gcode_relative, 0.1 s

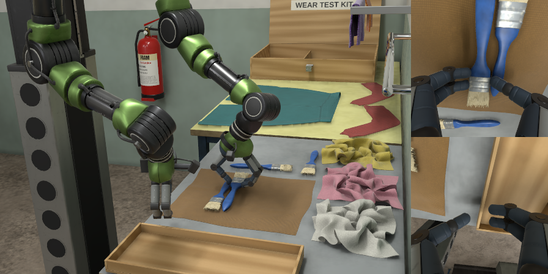R 303 -250 862, 0 0 -100, 27 -96 0, 28, tips 0 -23 129, 12 22 131, -12 22 131. L 397 17 817, 1 0 -100, -100 3 -1, 29, tips 0 25 129, 12 -21 130, -12 -23 131. Base. Camera 749 -1179 1405, -32 88 -34, 94 33 -5

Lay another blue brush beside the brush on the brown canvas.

T1 G91 G1 X0.0 Y0.0 Z0.0 A0.0 B0.0 C0.0 S28.1
T2 G91 G1 X0.4 Y-0.4 Z-1.5 A0.0 B0.0 C0.0 S14.3
